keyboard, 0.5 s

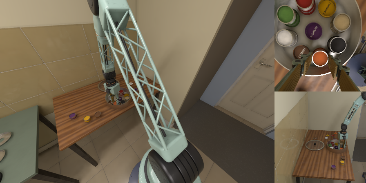R -228 712 651, 0 100 0, 84 0 -54, 56. Base. Camera 769, 0 65 76, 100 0 0

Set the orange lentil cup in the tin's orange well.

> f1 z15
